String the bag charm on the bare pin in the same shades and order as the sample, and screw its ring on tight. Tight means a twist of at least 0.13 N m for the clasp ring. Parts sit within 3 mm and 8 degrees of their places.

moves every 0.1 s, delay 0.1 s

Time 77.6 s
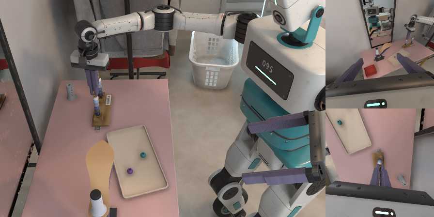C541 R436711513500600500404499528005e501650551 L548636375416548524524495597128e644667350

R500500500500555500500
R501500500500555500500
R501500501500554500500
R500501501499554500500
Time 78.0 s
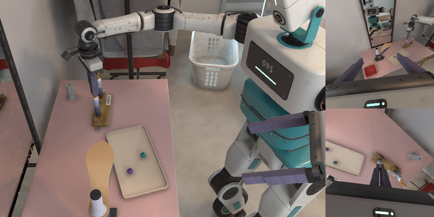C541 R436711513500600500456499590005e501650551 L548636375416548524524495597128e644668350

R500501500500555499500
R500500500500555499500
R501500500500555500500
R501500500500555500500
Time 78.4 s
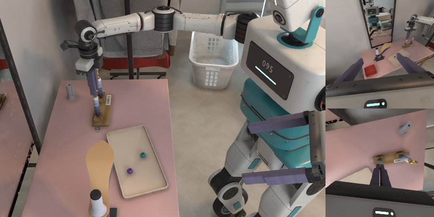C541 R436711513500600500537500593005e501651551 L548636375416548524524495597128e644668350

R500500500500555499500
R500500499500554499500
R501500499500554500500
R501500500500555500500
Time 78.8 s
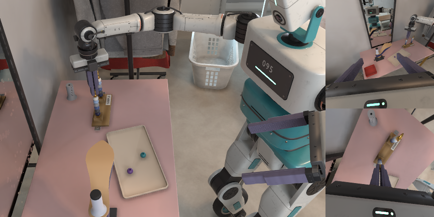C541 R436711513500600500593500536005e501651551 L548636375416548524524495597128e644668350

R500501500499555500500
R500501500500555499500
R500500500500549499500
R500500500500539500500
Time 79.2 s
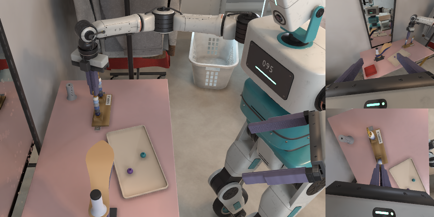C541 R436711513500600500590500456005e501652551 L548636375416548524524495597128e644668350

R501500500500526500500
R500500500500512500500
hold
hold
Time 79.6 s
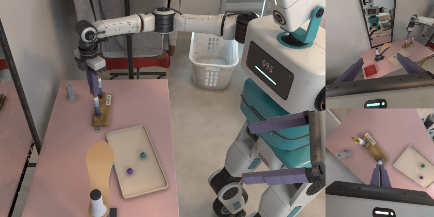C541 R436712513500600500571500430005e501652551 L548636375416548524524495597128e644668350

R500500500500500500532
hold
hold
hold
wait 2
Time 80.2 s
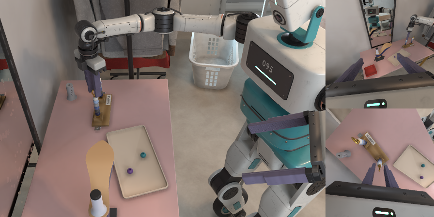C541 R436712513500600500571500430037e501652551 L548636375416548524524495597128e644668350

R500500500500497500500
R500500500500487500500
R500500500500474500500
R500500500500460500500
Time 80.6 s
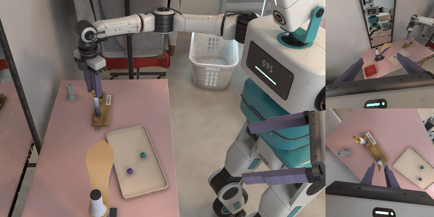C541 R436712513500600500577500436037e501652551 L548636375416548524524495597128e644668350

R500500500500450500500
R500500500500447500500
R500500500500446500500
R500500500500445500500
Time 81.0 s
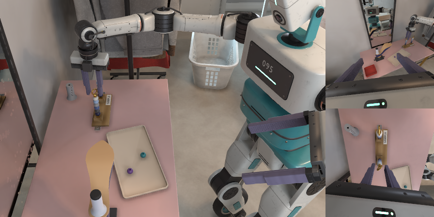C541 R436712513500600500600500501037e501652551 L548636375416548524524495597128e644668350

R500500500500445500500
R500500500500445500500
R500500500500445500500
R500500500500446500500
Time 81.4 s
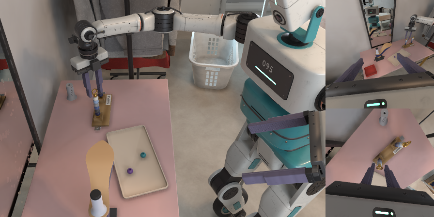C541 R436712513500600500567500575037e501651551 L548636375416548524524495597128e644668350

R500500500500446500500
R500500500500445500500
R500500500500445500500
R500500500500445500500
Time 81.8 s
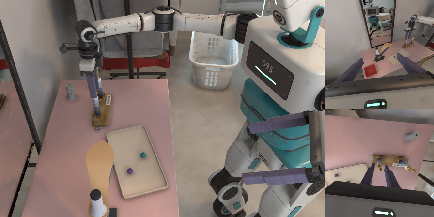C541 R436712513500600500490500600037e501651551 L548636375416548524524495597128e644668350

R500500500500446500500
R500500500500446500500
R500500500500445500500
R500500500500445500500
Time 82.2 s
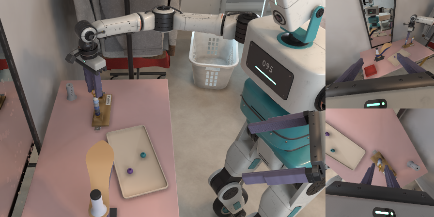C541 R436712513500600501420500560037e501651551 L548636375416548524524495597128e644668350

R500500500500446499500
R500500500500446499500
R500500500500445500500
R500500500500445500500
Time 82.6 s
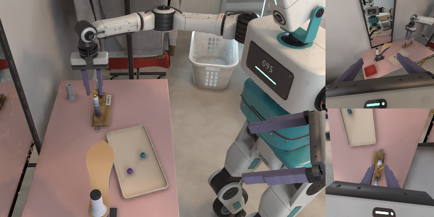C541 R436712513500600500402500481037e501650551 L548636375416548524524495597128e644668350

R500500500500446500500
R500500500500446500500
R500500500500445500500
R500500500500445500500
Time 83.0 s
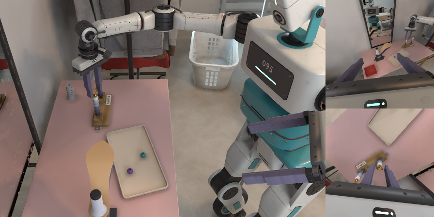C541 R436712513499600500447500415037e501650551 L548636375416548524524495597128e644668350

R500500500500447500500
R500500500500455500500
R500500500500467500500
R500500500500482500500
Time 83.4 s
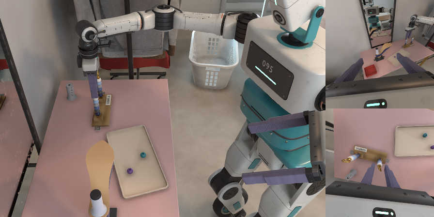C541 R436712513499600500522500402037e501650552 L548636375416548524524495597128e644668350

hold
hold
R500500500500500500464
hold
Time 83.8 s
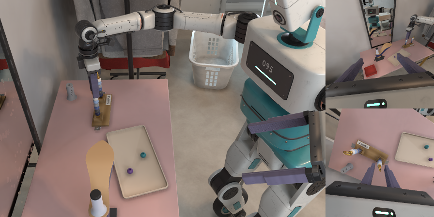C541 R436712513500600500537500407037e501650552 L548636375416548524524495597128e644668350

hold
hold
hold
hold
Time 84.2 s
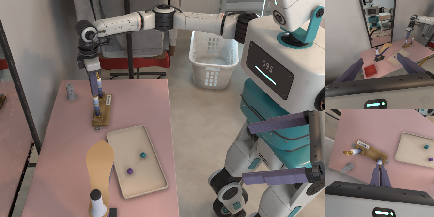C541 R436712513499600500537500407005e501650552 L548636375416548524524495597128e644668350

R500500500500502500500
R500500500500513500500
R500500500500526499500
R500500500500540500500
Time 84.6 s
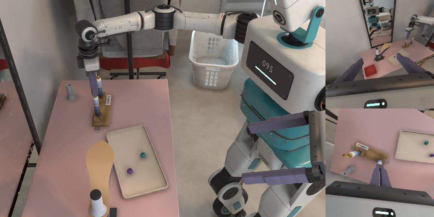C541 R436712513500600500524500403005e501650552 L548636375416548524524495597128e644668350

R500500500500550500500
R500500500500553500500
R500500500500554500500
R500500500500555500500
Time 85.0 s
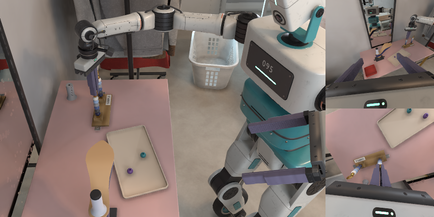C541 R436712513499600500452500412005e501650551 L548636375416548524524495597128e644668350

R500500500500555500500
R500500500500555500500e500497500
R500500500500555500500
R500500500500555500500
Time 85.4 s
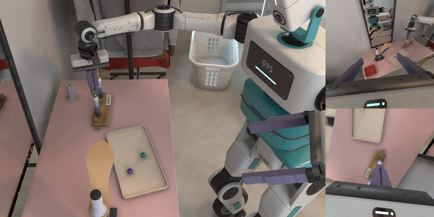C541 R436712513500600501403500477005e501650551 L548636375416548524524495597128e644668350

R501500500500554500500
R501500500500554500500
R501500501499555500500
R500500500500555500500
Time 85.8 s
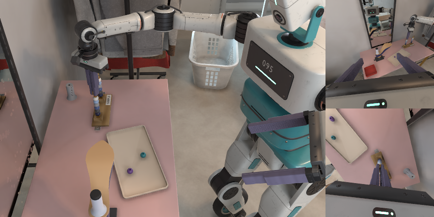C541 R436712513500600500417500556005e501650551 L548636375416548524524495597128e644668350

R500500500500555499500
R500500500500555500500
R501500500500554500500
R501500500500554500500
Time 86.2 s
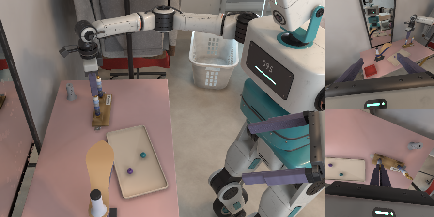C541 R436712513500600500485500599005e501651551 L548636375416548524524495597128e644668350

R500501500500555499500
R500501500500555499500
R501500500500555500500
R501500500500555500500
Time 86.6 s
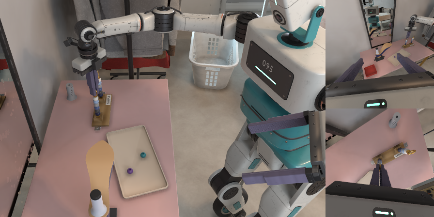C541 R436712513500600500563500577005e501651551 L548636375416548524524495597128e644668350

R500501500500555499500
R500501500500554499500
R501500499500554500500
R501500500500555500500
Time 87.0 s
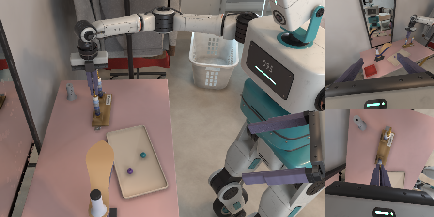C541 R436712513500600500600500506005e501652550 L548636375416548524524495597128e644668350

R500501500500553500500
R500501500500545500500
R500500500500534500500
R500500500499518500500
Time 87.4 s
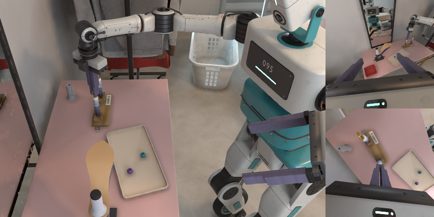C541 R436712513499600500578501438005e501652551 L548636375416548524524495597128e644668350

R500500500499506500500
hold
hold
R500500500500500500532
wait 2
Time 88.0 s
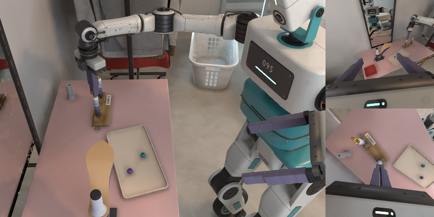C541 R436712513499600500571500430005e501653551 L548636375416548524524495597128e644668350

hold
hold
hold
R500501500500497499500
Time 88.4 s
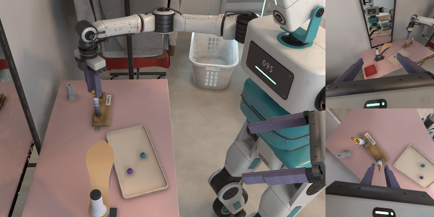C541 R436712513499600500571500430037e501653551 L548636375416548524524495597128e644668350

R500501500500487499500
R500500499500474500500
R500499499500460501500
R500499500500450500500
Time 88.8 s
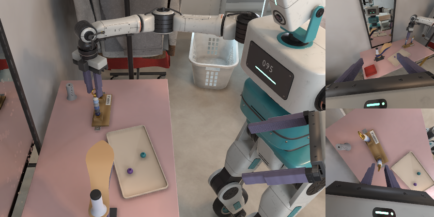C541 R436712513500600500588500453037e501653550 L548636375416548524524495597128e644668350

R500500501500446500500
R500500500500446500500
R500500500500446500500
R500500500500445500500
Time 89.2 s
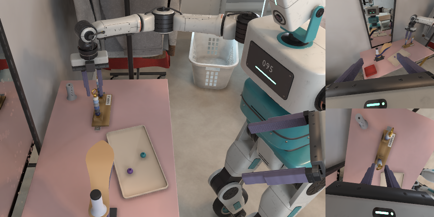C541 R436712513500600500595500531037e501652551 L548636375416548524524495597128e644668350

R500500500500445500500
R500500500500445500500
R500500500500445500500
R500500500499446500500
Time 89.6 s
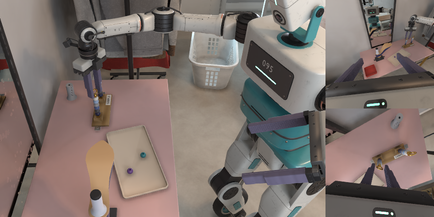C541 R436712513500600500540499592037e501652550 L548636375416548524524495597128e644668350

R500500500499446500500
R500500500500445500500
R499500500500445500500
R499500500500446500500
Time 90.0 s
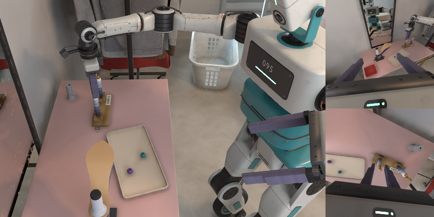C541 R436712513500600500460500591037e501651551 L548636375416548524524495597128e644668350

R500500500500446500500
R500500500500445500500
R500500500500445500500
R500500500500445500500
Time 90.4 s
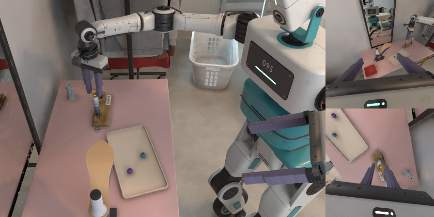C541 R436712513500600500405500532037e501651551 L548636375416548524524495597128e644668350

R500500500500445500500
R500500500500446500500
R500500500500446500500
R500500500500445499500
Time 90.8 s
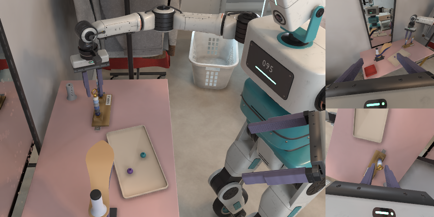C541 R436712513499600500412500452037e501650551 L548636375416548524524495597128e644668350

R500500500500445499500
R500500500500446500500
R500500500500446500500
R500499500500447500500
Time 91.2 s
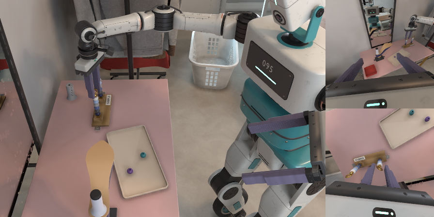C541 R436712513500600500476500403037e501650551 L548636375416548524524495597128e644668350

R500500500500455500500
R500500500500466500500
R500500500500482500500
R500500500500494500500
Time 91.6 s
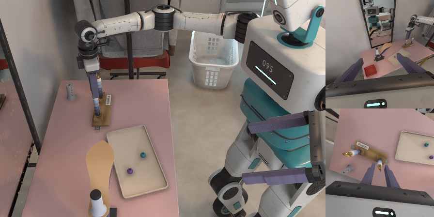C541 R436712513500600500536500407037e501650551 L548636375416548524524495597128e644668350

hold
R500500500500501500464
hold
R500500500500500500500
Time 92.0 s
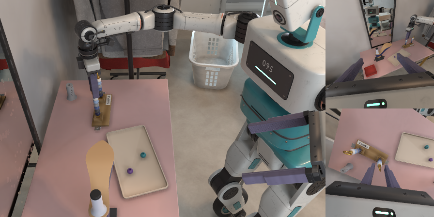C541 R436712513500600500537500407037e501650551 L548636375416548524524495597128e644668350

hold
hold
hold
R500500500500502500500
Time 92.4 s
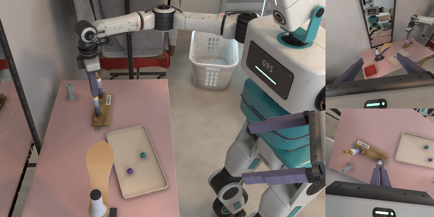C541 R436712513500600500538500407005e501650551 L548636375416548524524495597128e644668350

R500500500500513500500
R500500500500526500500
R500500500500540500500
R500500500500550500500
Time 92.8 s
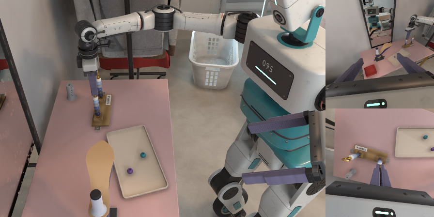C541 R436712513500600500510500401005e501650551 L548636375416548524524495597128e644668350

R500500500500553500500
R500500500500554500500
R501500500500555500500
R501500500500555500500e500496502
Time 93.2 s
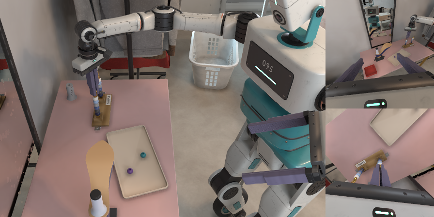C541 R436712513500600500435500424005e501650551 L548636375416548524524495597128e644668350

R500500500500555500500
R500500500500555500500
R500500500500555500500
R500500500500554500500
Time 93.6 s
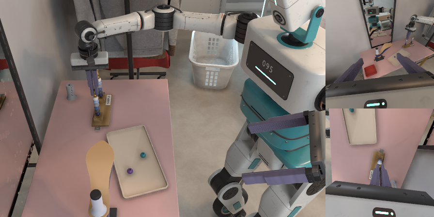C541 R436712513500600500400500497005e501649551 L548636375416548524524495597128e644668350

R500500501500554500500
R501500500500555500500
R501500500500555500500
R501500500500555500500
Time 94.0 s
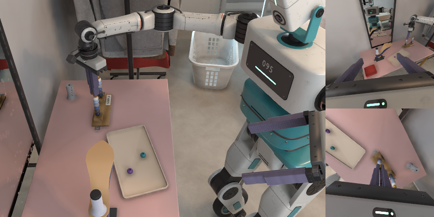C541 R436712513500600500430500572005e501650551 L548636375416548524524495597128e644667350

R500500500500555499500
R500500500500555499500
R501500500500554500500
R501500500500554500500
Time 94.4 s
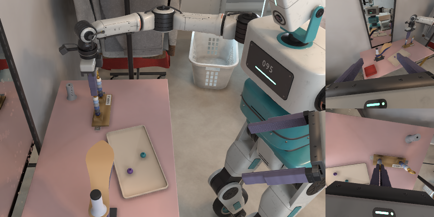C541 R436712513500600500506500600005e501650551 L548636375416548524524495597128e644668350

R501500500500555499500
R500501500500555499500
R501500500500555500500
R501500500500555500500
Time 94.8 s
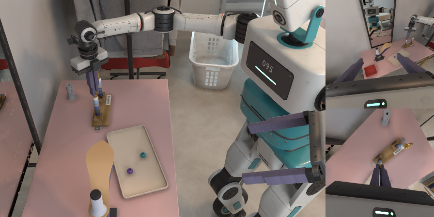C541 R436712513500600500578500563005e501651551 L548636375416548524524495597128e644668350

R500500500500554500500
R500501500500554499500
R500501500500555500500
R501501500500553500500
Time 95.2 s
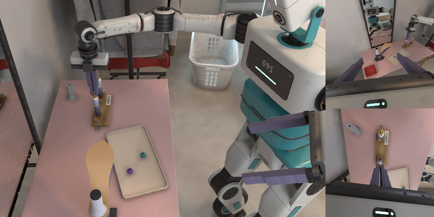C541 R436712513500600500599500485005e501652551 L548636375416548524524495597128e644668350

R500500500500545500500
R500500500500534500500
R500500500500518500500
R500500500500506500500
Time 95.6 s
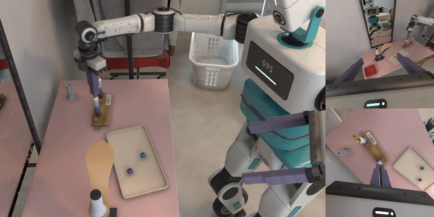C541 R436712513500600500573501432005e501652551 L548636375416548524524495597128e644668350

hold
hold
R500500500500500500532
hold
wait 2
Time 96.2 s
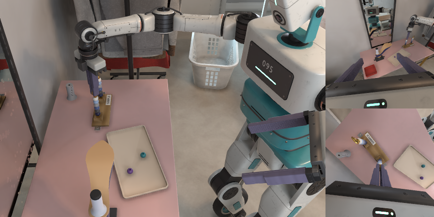C541 R436712513500600500572501430005e501652551 L548636375416548524524495597128e644668350

hold
hold
R500500500500498500500
R500500500500488500500
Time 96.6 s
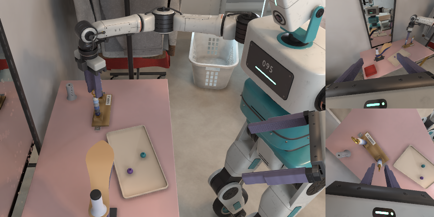C541 R436712513500600500572500431037e501652551 L548636375416548524524495597128e644668350

R500500500500476500500
R500500500500463500500
R500500500500452499500
R500500500500447499500
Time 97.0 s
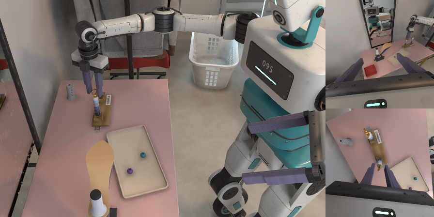C541 R436712513500600500595500468037e501652551 L548636375416548524524495597128e644668350

R500500500500446500500
R500500500499446500500
R500500500499446500500
R500500500500446500500
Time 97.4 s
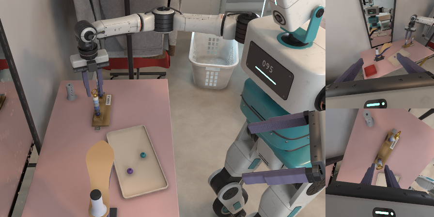C541 R436712513501600500588500547037e501652551 L548636375416548524524495597128e644668350

R500500500500446501500
R500500500500446500500
R500501500500446500500
R500500499500446500500
